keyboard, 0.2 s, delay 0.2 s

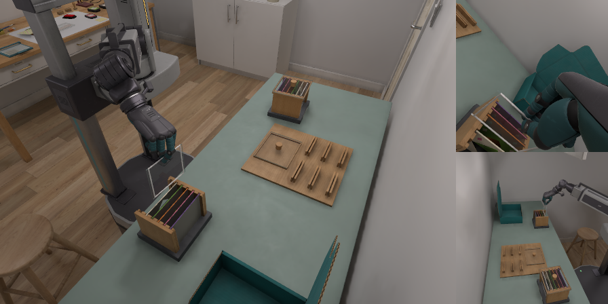R -162 500 515, 0 97 -22, 86 -12 -49, 0, tips 15 42 121, 22 54 121, 6 53 122, -8 29 68, -17 28 72. Base. Camera 747, 0 69 73, 100 0 0

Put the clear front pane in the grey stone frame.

> a8 f3 s4
